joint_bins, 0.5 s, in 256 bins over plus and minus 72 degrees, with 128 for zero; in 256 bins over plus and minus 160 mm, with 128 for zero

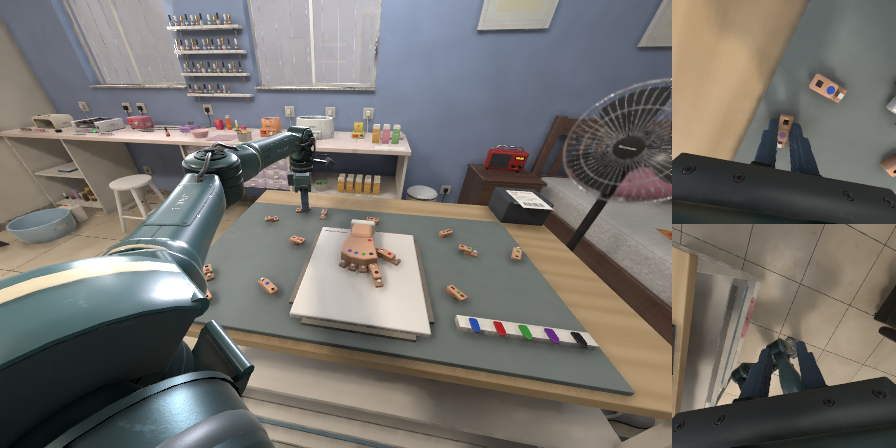R joints 115 78 -97 120 -76 102 68, 353 -342 116, 0 1 -100, -41 -91 -1, 30. L joints 96 53 -100 38 -84 90 -60, 538 562 34, 0 0 -100, -70 -71 0, 15. Torso joints 265. Base. Head 40 33. Camera 97 58 393, 64 54 -54, 65 -76 0

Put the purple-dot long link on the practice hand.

128 128 128 128 128 128 128 70 139 131 128 138 125 138 140 0 128 128 128 128 128 128
